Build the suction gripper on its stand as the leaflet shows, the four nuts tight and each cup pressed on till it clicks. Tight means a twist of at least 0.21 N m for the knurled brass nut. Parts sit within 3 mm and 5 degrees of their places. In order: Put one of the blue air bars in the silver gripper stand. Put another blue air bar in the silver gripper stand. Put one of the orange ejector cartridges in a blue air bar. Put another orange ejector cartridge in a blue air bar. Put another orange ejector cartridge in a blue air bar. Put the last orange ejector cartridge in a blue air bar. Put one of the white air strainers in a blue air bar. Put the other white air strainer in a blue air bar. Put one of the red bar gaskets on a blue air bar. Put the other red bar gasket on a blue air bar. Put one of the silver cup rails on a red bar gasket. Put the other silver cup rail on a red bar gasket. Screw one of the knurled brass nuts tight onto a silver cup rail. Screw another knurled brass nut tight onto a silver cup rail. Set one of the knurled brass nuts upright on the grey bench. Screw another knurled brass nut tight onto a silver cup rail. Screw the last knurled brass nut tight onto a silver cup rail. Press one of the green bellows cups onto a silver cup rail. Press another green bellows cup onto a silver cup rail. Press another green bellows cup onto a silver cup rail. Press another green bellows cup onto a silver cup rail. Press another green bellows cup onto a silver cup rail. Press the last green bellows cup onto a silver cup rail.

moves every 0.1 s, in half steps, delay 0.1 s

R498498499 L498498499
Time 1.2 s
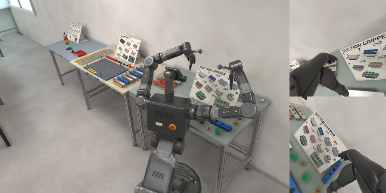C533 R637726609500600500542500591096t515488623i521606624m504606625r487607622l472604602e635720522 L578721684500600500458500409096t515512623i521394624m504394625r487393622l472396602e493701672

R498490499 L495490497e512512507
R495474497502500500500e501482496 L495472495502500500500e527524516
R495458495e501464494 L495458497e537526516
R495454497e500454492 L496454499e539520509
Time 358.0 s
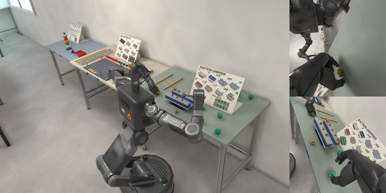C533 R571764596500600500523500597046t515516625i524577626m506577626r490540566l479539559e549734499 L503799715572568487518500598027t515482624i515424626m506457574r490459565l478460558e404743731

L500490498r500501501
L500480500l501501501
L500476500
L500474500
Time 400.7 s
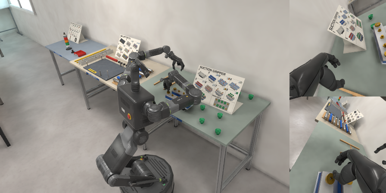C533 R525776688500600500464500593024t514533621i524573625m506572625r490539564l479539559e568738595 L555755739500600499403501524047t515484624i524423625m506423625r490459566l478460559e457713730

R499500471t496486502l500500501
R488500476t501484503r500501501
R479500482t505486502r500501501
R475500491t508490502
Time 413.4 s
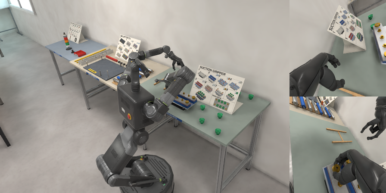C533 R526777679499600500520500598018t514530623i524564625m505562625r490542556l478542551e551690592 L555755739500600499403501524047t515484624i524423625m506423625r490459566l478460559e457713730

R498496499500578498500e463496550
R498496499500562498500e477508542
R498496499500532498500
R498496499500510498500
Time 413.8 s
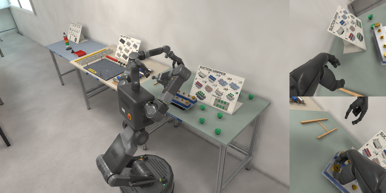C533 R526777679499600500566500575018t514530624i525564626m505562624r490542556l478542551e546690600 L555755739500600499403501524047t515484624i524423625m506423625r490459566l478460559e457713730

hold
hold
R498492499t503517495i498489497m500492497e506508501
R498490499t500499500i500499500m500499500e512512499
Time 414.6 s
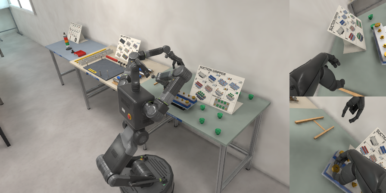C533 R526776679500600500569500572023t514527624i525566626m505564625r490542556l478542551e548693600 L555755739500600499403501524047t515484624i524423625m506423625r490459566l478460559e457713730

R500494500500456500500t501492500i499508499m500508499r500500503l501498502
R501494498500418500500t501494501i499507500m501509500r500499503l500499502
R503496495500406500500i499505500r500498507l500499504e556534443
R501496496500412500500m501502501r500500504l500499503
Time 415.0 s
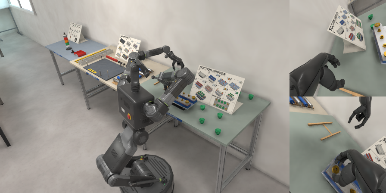C533 R525775679500600499545501589035t515522624i524572625m505571625r490542558l478541552e554696595 L555755739500600499403501524047t515484624i524423625m506423625r490459566l478460559e457713730

R500498498500418500500r500499503l501498505
R498498499502424500500r500500502e538550477
R500498498502426500500m500499500
R500496498500426500500r500500502l500500502
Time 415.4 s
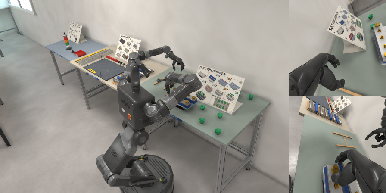C533 R525775679501600499488501599038t515520624i524573625m506574626r490541563l479539557e563705587 L555755739500600499403501524047t515484624i524423625m506423625r490459566l478460559e457713730

R501498498500422502500r500500502
R501498498500418502500i500499500r500500502e516588525
R500500498500408500500
R498498499500396498500e482564564
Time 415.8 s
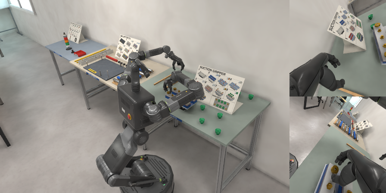C533 R526775679500600499438501578038t515520624i524573625m506573625r490541565l478539559e569722589 L555755739500600499403501524047t515484624i524423625m506423625r490459566l478460559e457713730

R497500497500390500500
R500498498500388500500e450528592
R500498498500386500500
R499498496500388498500e425492598
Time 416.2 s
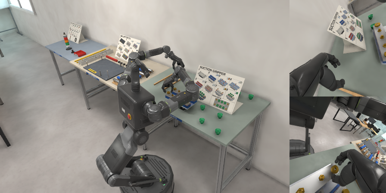C533 R526775679500600500401500514037t515520624i524572625m506573625r490541566l478539559e563733604 L555755739500600499403501524047t515484624i524423625m506423625r490459566l478460559e457713730

R497502497500412498500
R500506498500454498500
R501510496
R503508495
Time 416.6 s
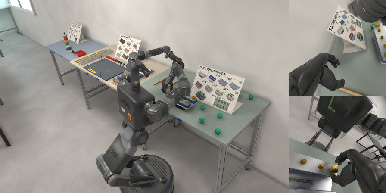C533 R525775679499600500410499456037t515520624i524572625m506573625r490541566l478539559e552733618 L555755739500600499403501524047t515484624i524423625m506423625r490459566l478460559e457713730

hold
R500498498500500498500
hold
hold
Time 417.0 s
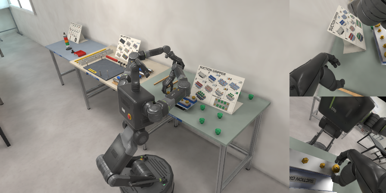C533 R526777679500600500410500456037t515520624i524572625m506573625r490541566l478539559e552733618 L555755739500600499403501524047t515484624i524423625m506423625r490459566l478460559e457713730

hold
Rt500505500i500496500m500495500
hold
Ri500496500m500495500
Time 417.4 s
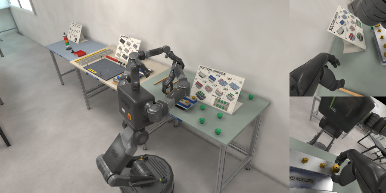C533 R526777679500600500410500455033t515523624i524571625m506571626r490541566l478539559e552733618 L555755739500600499403501524047t515484624i524423625m506423625r490459566l478460559e457713730

Rt500504500i500496500m500495500
Rt500504500i500496500m500495500
Ri500496500m500495500
Rt500499500i500496500m500494500
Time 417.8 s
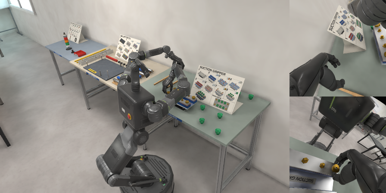C533 R526776679500600500410500455024t515526625i524566625m506565626r490541566l478539559e552733618 L555755739500600499403501524047t515484624i524423625m506423625r490459566l478460559e457713730

Rt500506499i500498500m500496499
Rt502520494i499492497m500491495r500500498l501500498
Rt503533487i498487495m499486492r500500497
R500498498500516500500t504535485i497485494m499484491l501501497
R499498496500546500500t503534486i497485495m499483492r500500497e531496466
R497498497502568500500r500500497l501500498
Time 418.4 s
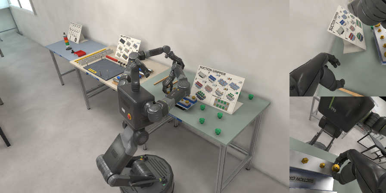C533 R526777679501600499409500459019t516529624i524564625m506563625r490541563l479539557e552733617 L555755739500600499403501524047t515484624i524423625m506423625r490459566l478460559e457713730

R497498497502576500500i498484495l500500498
R497498497502578500500r500500497l500500498e546494435
R497498497500578500500
R497498497500578502500r500501497l500501498e534476436
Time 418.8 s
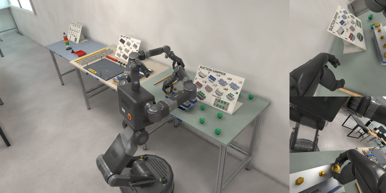C533 R526777679501600500400501510019t514529624i524563625m505563625r490541560l479540555e562732605 L555755738500600499403500524047t515484624i524423625m506423625r490459566l478460559e457713730

R498498499502578501500
R498498499502578500500
R498498499502578500500t507534486i497486495m500484493r499501498l500501498e508446457
R498498499502580500500
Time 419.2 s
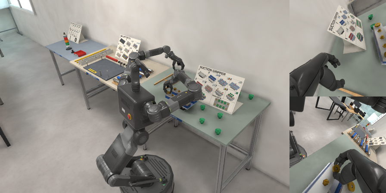C533 R526777679501600499420501560019t512529624i524562625m505563625r490542558l479541553e568726593 L555755739500600499403501524047t515484624i524423625m506423625r490459566l478460559e457713730

R500498498502580500500e480406476
R498498499500576500500
R498496499500572500500e436378507
R498496499502568500500
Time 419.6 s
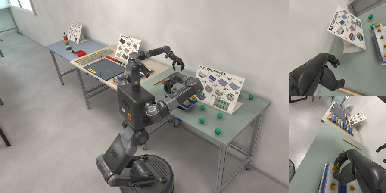C533 R526777679501600499464501593019t513529624i524562625m506563625r490542556l478542551e564708588 L555755739500600499403500524047t515484624i524423625m506423625r490459566l478460559e457713730

R500498498501566498500t509534485r500501500e424408524
R498498499500566498500e455458525
R498498499500570498500e482496529
R498498499502576500500
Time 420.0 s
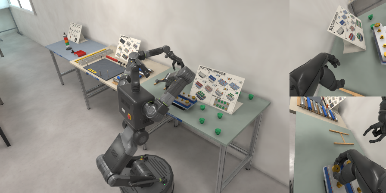C533 R526777679500600499511501599019t513529624i524562625m506564625r490543556l478542551e551690591 L555755739500600499403501524047t515484624i524423625m506423625r490459566l478460559e457713730

R498496499502578500500
R498496500500578498500e467504551
R498496500500554498500t508533486i496484494m499483492e485516539
R498496500500524498500
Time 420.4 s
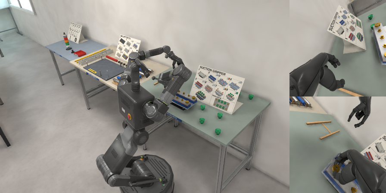C533 R526777679500600500561500580019t514530624i525563625m506564625r490543556l478542551e546689599 L555755739500600499403501524047t515484624i524423625m506423625r490459566l478460559e457713730

hold
hold
R498494500t505529489i498486495m501486494e507510502
R498492500t501512497i499494498m501494498e513514501
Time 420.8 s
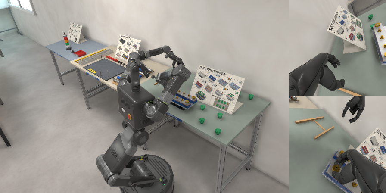C533 R526777679500600500569500573019t517529624i523564625m504563625r490543556l478542551e545691601 L555755739500600499403500524047t515484624i524423625m506423625r490459566l478460559e457713730

R498490500t499500500i501500500m500501500e515516501
R498490500t499499500i500501500e513514501
R498490500t500499500i500501500m499501500e508510500
R500492500500494500500t500498500i499502500m500501500
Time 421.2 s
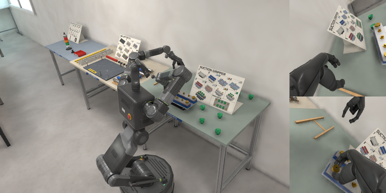C533 R525776679500600500569500573023t516527624i524565625m505565626r490543556l478542551e548693601 L555755739500600499403501524047t515484624i524423625m506423625r490459566l478460559e457713730

R501494498498456500500t500496499i500505500m500504499
R501494498498418500500t500493500i500507500m501508499r500498504l500499501e557528445
R503496495500406500500t499495500r500499504l501498505
R501496496502410501500m501504500r500498507l500498504e550542453
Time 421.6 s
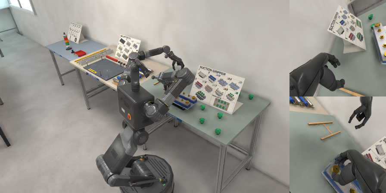C533 R525775679500600499545501589031t516524624i523570625m505569625r490542557l478541551e554697595 L555755739500600499403501524047t515484624i524423625m506423625r490459566l478460559e457713730

R500498498502416501500i501501500m501501500
R498498500500422502500r500499505l501498503
R498498500500424500500r500500502l501499503e545594491
R500498498500422500500r500500502e541614500
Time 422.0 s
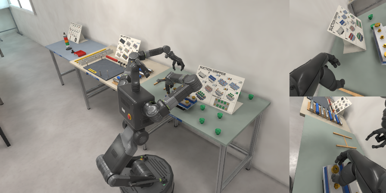C533 R525775679500600499486501599037t515520624i524573625m506573625r490540564l478539556e564706587 L555755739500600499403501524047t515484624i524423625m506423625r490459566l478460559e457713730

R501500496500418500500
R501498496500414500500r500500501l500500501
R499498496500406500500
R500498498500398500500l500501501
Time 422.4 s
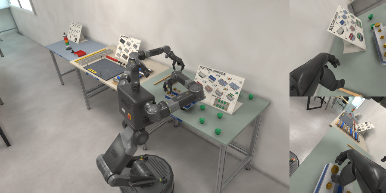C533 R526775679501600499435501576037t515520624i524573625m506573625r490540566l479538558e569727590 L555755739500600499403501524047t515484624i524423625m506423625r490459566l478460559e457713730

R498498499500390502500e461538585
R498498499500388500500e446510593
R500498498500388500500e433486596
R500498498500390498500e422476595
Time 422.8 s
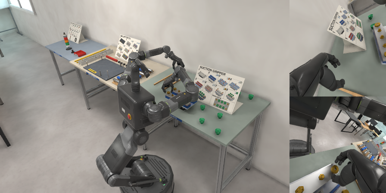C533 R526775679500600500401500510037t515520624i524573625m506573625r490540566l478539559e562735605 L555755739500600499403500524047t515484624i524423625m506423625r490459566l478460559e457714730

R499502496500420498500e438478568
R499508496500462498500
R503510495
Re497496503
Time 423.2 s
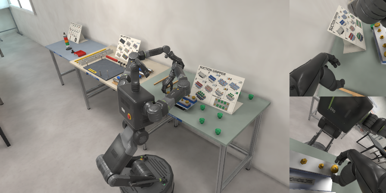C533 R525776679499600500410499456037t515520624i524573625m506573625r490540566l478539559e552732618 L555755739500600499403501524047t515484624i524423625m506423625r490459566l478460559e457713730

hold
hold
R498498499
hold
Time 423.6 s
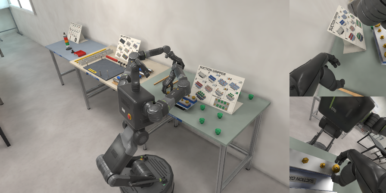C533 R526777679500600500410500456037t515520624i524573625m506573625r490540566l478539559e552731618 L555755739500600499403500524047t515484624i524423625m506423625r490459566l478460559e457713730

Rt500501500i500499500m500499500
Rt500505500i500495500m500496500
hold
Rt500505500i500495500m500496500
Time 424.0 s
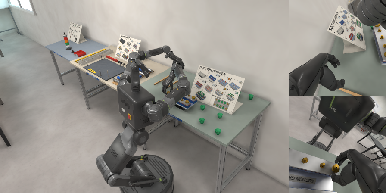C533 R526777679500600500410500456033t515523624i524570625m506571625r490540566l478539559e552731618 L555755739500600499403501524047t515484624i524423625m506423625r490459566l478460559e457713730

Rt500504500i500495500m500496500
Rt500504500i500495500m500496500
Rt500504500i500495500m500496500
Rt500499500i499500500m500496500
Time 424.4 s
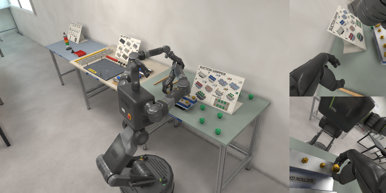C533 R526777679500600500410500456024t515527624i524566626m506566625r490540566l478539559e552731618 L555755739500600499403501524047t515484624i524423625m506423625r490459566l478460559e457713730

Rm500496500
Rm500495500
Rt501509498i500494499m500497499
Rt502519495i499489497m500493497r500500497l501500498
hold
R500498498500522500500t502520494i498489497m500492496r500500497l501500497
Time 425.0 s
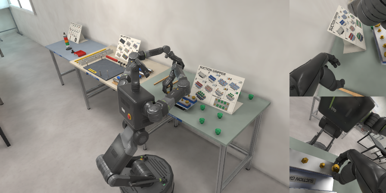C533 R526777679500600500410500456020t515528624i524565626m506562625r490540565l479539558e552731618 L555755739500600499403501524047t515484624i524423625m506423625r490459566l478460559e457713730

R499498496500552500500t502523492i498487496m500490495r500500497
R499498496502572500500t502524492i498486496l501500498e549494445
R499498496502576500500t503525491i498486495r500500497l500500498
R499498496502578500500t505528490i498485495m499488495r500500497l500500498
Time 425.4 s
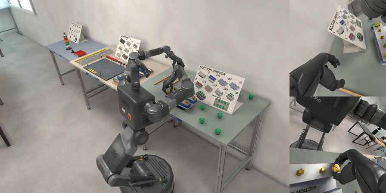C533 R526777679501600500400501491019t514529624i524564626m507562625r490540561l479539555e558731611 L555755739500600499403501524047t515484624i524423625m506423625r490459566l478460559e457713730

R499498496500580500500t506531487i497484494m499486494l500500498e538484437
R499498496500578500500t507533486i497483494m499485493r500501497l500501498
R497498497502578500500l500501498e522460445
R497498497502578500500
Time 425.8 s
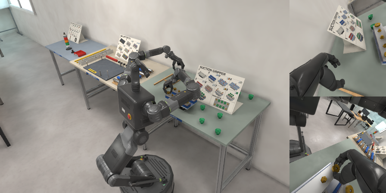C533 R526777679501600499411501545018t513529624i524563625m506562625r490541558l479540553e566727598 L555755739500600499403501524047t515484624i524423625m506423625r490459566l478460559e457713730

R497498497502578500500r500501499l500501499e502432456
R497498497502578500500
R497498497502578500500t508533485r500501499l500501499e465394484
R495498497500576500500
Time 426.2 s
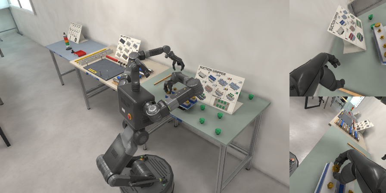C533 R526777679501600500448501586018t513529624i525563625m507562625r490542557l478541551e566714589 L555755739500600499403501524047t515484624i524423625m506423625r490459566l478460559e457713730

R496498499500572500500
R496496499502568500500t509533485i496482493r499501499e384370532
R495496497501566498500
R497496497500562498500e384420540
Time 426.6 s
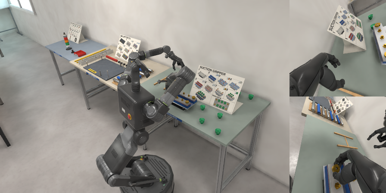C533 R526777679500600500496500600018t513529624i524563625m507562624r490542556l478542551e551689591 L555755739500600499403500524047t515484624i524423625m506423625r490459566l478460559e457713730

R498496499500540498500
R498496499502516500500
hold
hold
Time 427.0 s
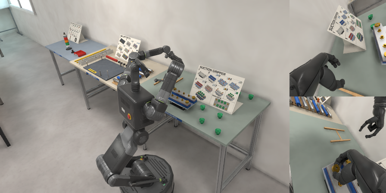C533 R526777679500600500520500598018t514529624i523564625m506562624r490543556l478542551e535678596 L555755739500600499403500524047t515484624i524423625m506423625r490459566l478460559e457713730

R496494499500500498500t506527490i498485495m499489495e508506500
R494490499t502511497i499494498m500496498e518510496
Rt500499500i500501500m500501500e519512495
R496490499t500499500
